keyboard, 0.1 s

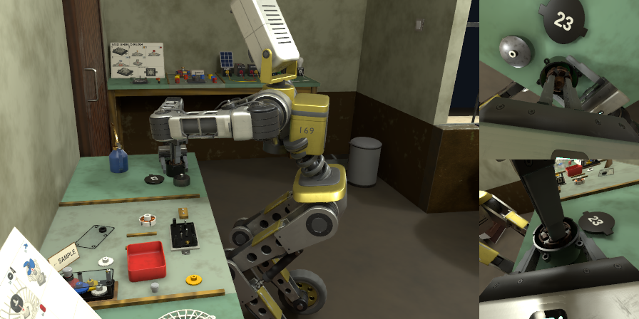R -233 607 1508, 24 34 -91, -97 0 -26, 72. L -231 565 1506, -1 100 0, -62 0 79, 19. Base. Camera 627, 1 35 94, 100 -2 0

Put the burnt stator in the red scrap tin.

R> r2 x13 L> r7 s1 x11
